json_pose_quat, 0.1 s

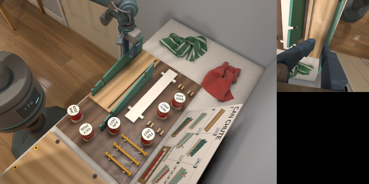R 559 319 173, 0 1 -100, -94 33 0, 24. Base. Camera 786 -282 885, -13 50 -86, 94 33 5
{"arm": {"position": [0.559, 0.319, 0.173], "rotation": [0.003, -0.579, 0.816, 0.004], "gripper": 0.024}, "base": [0.000, 0.000, 0.000]}

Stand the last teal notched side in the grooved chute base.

{"arm": {"position": [0.588, 0.257, 0.174], "rotation": [0.002, -0.582, 0.813, 0.000]}}
